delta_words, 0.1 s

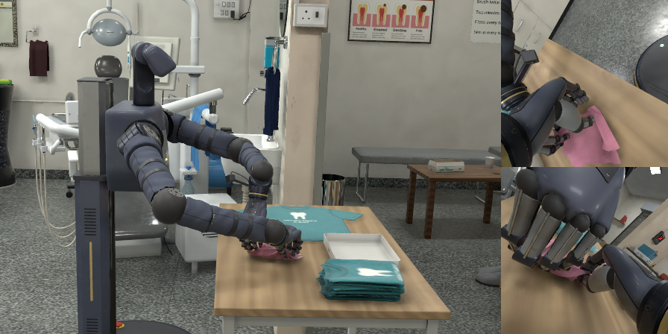R 129 676 1910, 16 88 44, 30 -47 83, 0, tips 15 43 122, 22 55 126, 5 53 125, -13 47 122, -27 49 110. L 21 650 1926, 10 95 28, 33 -30 90, 31, tips 15 -24 124, 21 -70 125, 4 -70 125, -12 -70 122, -28 -72 109. Base. Camera 705, 1 21 98, 100 -3 0

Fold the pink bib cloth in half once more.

R right 0t504529484i497478490m500490495r500500500l500501500 L right 2 up 16 tipnear 6 tipleft 2 close 1t500500500i500500500m500500500r500500500
